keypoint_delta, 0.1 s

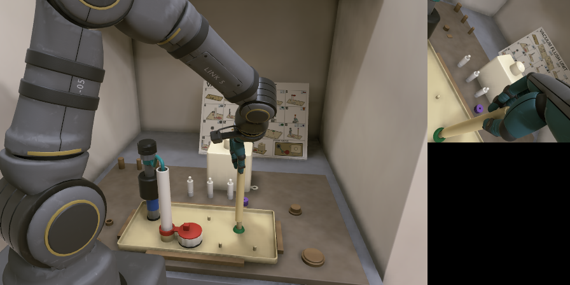R 58 334 631, 6 100 3, -16 -2 99, 10, tips 13 27 104, 18 48 104, 3 51 106. Base. Camera 541, 0 40 92, 100 0 0

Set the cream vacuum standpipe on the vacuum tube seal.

R499506500500500509503501490t500509497i500497499m501494497 B500500500
